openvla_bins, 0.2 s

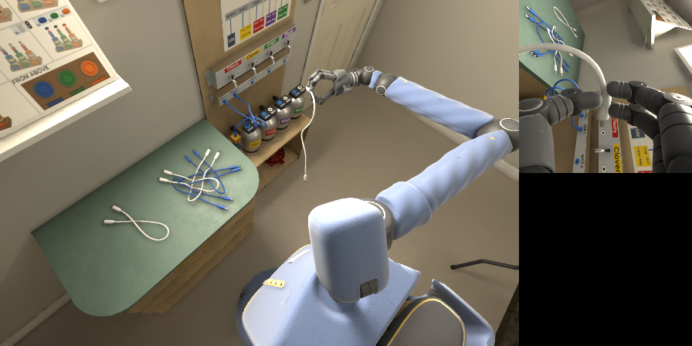R 212 -355 1106, -97 25 -4, -15 -71 -69, 5, tips 0 -16 158, 15 10 160, -15 14 160. Base. Camera 1950, 5 -48 -88

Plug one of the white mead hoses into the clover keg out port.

142 125 158 123 153 120 0 128 128 128 128 128 128 128 128 128 128 128 128
